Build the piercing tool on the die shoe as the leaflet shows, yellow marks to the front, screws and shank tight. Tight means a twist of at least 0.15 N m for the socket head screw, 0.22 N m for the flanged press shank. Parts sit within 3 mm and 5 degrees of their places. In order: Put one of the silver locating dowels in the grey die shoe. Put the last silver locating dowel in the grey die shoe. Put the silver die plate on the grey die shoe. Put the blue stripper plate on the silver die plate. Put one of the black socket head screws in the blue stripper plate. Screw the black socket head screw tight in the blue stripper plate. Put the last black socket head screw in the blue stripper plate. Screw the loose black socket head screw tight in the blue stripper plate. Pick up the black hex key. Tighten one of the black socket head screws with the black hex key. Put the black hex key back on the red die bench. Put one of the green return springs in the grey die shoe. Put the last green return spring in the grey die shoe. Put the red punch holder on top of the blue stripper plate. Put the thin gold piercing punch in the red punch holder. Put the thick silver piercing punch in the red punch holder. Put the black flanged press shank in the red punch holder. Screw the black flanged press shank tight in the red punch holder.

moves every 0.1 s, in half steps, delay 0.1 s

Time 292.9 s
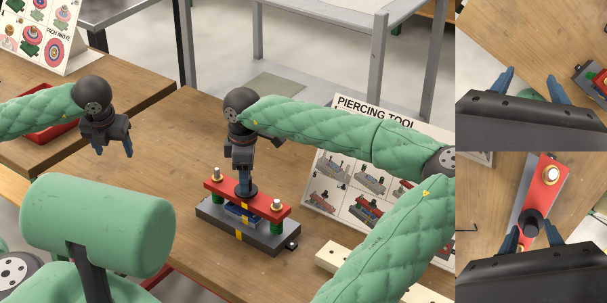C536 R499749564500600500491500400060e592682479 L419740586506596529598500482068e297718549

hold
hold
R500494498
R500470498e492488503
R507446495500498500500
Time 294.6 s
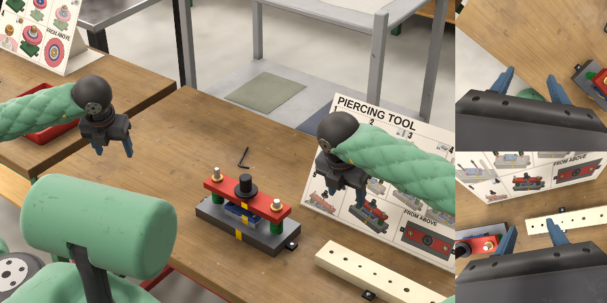C536 R558739535516596524582501443060e624687423 L419739586506596529598500482068e296719548

R560500467504480497500
R543498475502492498500
R522498487
R509498495500500500500
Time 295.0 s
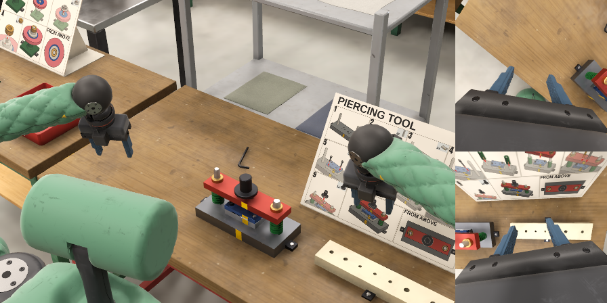C536 R570740529515595528589500453060e628693407 L419740586506596529598500482068e296719548

hold
hold
hold
hold
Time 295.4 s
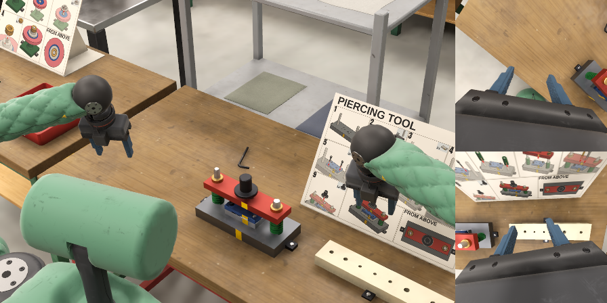C536 R570740529515595528589500454060e629693406 L419740586506596529598500482068e296719548

hold
hold
hold
hold
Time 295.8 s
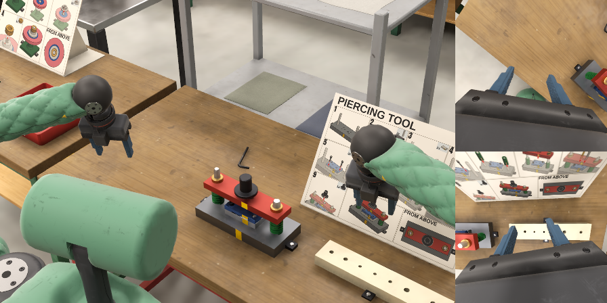C536 R570740529515595528589500453060e629693406 L419740586506596529598500482068e296719548

hold
hold
hold
hold
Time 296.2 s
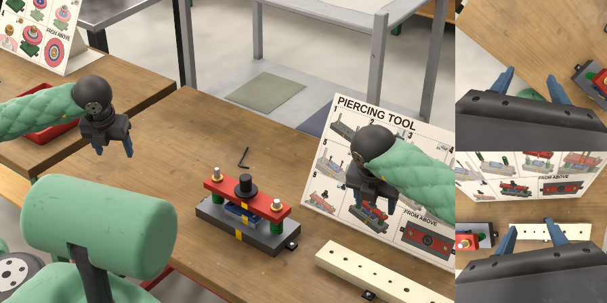C536 R570740529515595528589500453060e629693406 L419740586506596529598500482068e296719548

done
